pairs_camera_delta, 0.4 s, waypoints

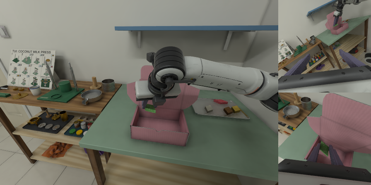R 43 52 480, -8 42 90, 99 -7 12, 38. L -431 197 146, 46 -10 88, 79 51 -35, 128. Base. Head -17 28. Camera 396, 0 -88 -47

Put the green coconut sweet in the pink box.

R: position x=-6 y=+16 z=+12 rotation rx=+1.4 ry=+0.0 rz=+0.9 grip=-2 | L: position x=+0 y=+0 z=+0 rotation rx=+0.1 ry=+0.0 rz=+0.0 | base forward=+0 left=+0 turn_left=+0.0
